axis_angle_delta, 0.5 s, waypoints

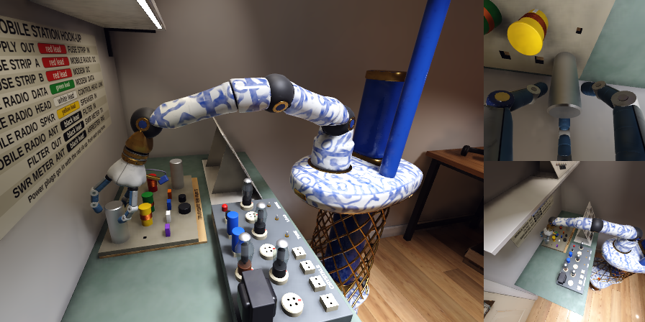R 787 -56 115, 43 -4 -90, 52 83 21, 56, tips 0 -36 146, 31 18 146, -31 18 146. Base. Camera 756 566 497, -45 -80 -40, -88 48 3

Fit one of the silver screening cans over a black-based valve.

position: 0.0 0.0 0.0; gripper: 3.1; thumb: 0.0 0.5 0.0; index: -0.7 -0.5 0.0; middle: 0.7 -0.4 0.0
base: 0.0 0.0 0.0
